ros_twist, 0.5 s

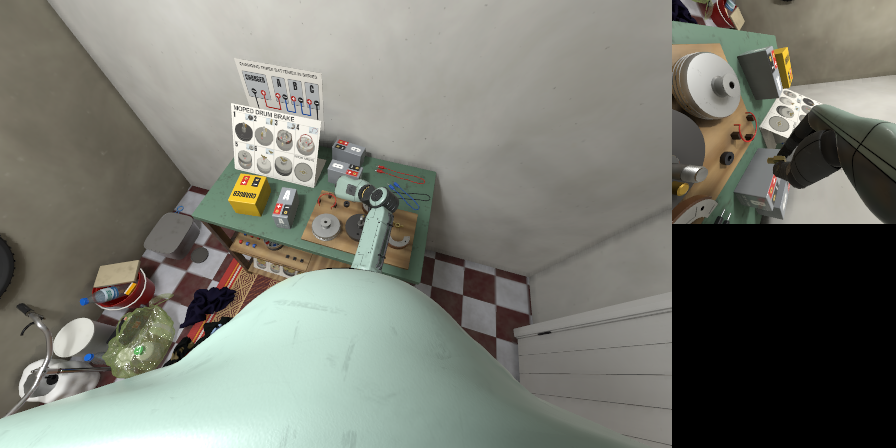R 717 -6 157, 69 -8 -72, 20 98 9, 0, tips 19 44 148, 22 66 150, 8 54 76, -14 51 67. Camera 98 5 930, 51 3 -86, 7 -100 0

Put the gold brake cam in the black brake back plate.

twist: {linear: {x: -0.200, y: -0.064, z: 0.015}, angular: {x: 0.00, y: 0.00, z: -0.03}}
gripper: {position: 0.000}
thumb: {thumb_x: 0.000, thumb_y: 0.000, thumb_z: 0.000}
index: {index_x: 0.000, index_y: 0.000, index_z: 0.000}
middle: {middle_x: 0.000, middle_y: 0.000, middle_z: 0.000}
ring: {ring_x: 0.000, ring_y: 0.000, ring_z: 0.000}
